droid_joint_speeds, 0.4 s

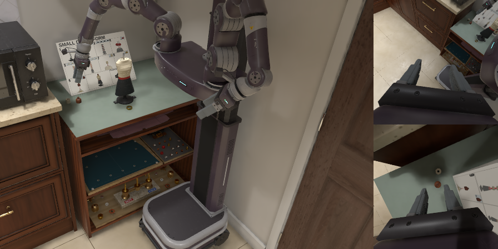R joints 58 61 20 73 44 20 92, 364 -579 947, 30 -3 -95, -18 -98 -3, 41. L joints 70 1 29 117 -141 -68 -152, 253 330 1234, 42 -58 -70, -82 -58 -1, 69. Torso joints 898. Base. Camera 941 1085 1884, -52 -63 -58, -80 59 7

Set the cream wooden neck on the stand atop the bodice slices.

[-0.11, 0.58, -0.20, -0.52, 0.02, -0.03, 0.22, 0.57, 0.00, 0.00, 0.00, 0.00, 0.00, 0.00, 0.00, 0.26, 0.000, 0.000, 0.000, 0.000]
